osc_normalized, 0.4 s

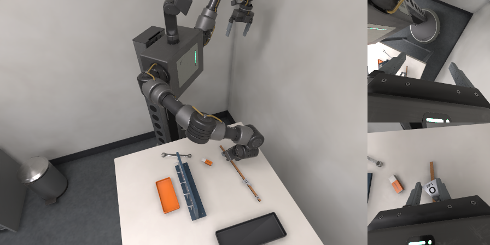R 487 -228 48, -53 28 -80, 46 89 0, 37. L 293 269 439, -19 -19 -96, 53 80 -27, 110. Base. Camera 705 -869 1029, -40 54 -74, 85 52 -8

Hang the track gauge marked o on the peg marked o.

[0.001, 0.000, 0.013, 0.000, 0.000, 0.000, 0.43, 0.000, 0.000, 0.000, 0.000, 0.000, 0.000, -1.00, 0.000, 0.000, 0.000]
